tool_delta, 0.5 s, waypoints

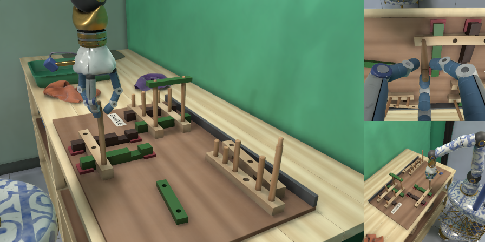R -185 284 711, 0 100 2, 4 -2 100, 19, tips 0 -17 146, 15 9 146, -15 9 147. Base. Camera 472, 1 40 92, 100 -2 0

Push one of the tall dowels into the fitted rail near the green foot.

R499503462503500500501t500499500i500500500m499500500 B500500500
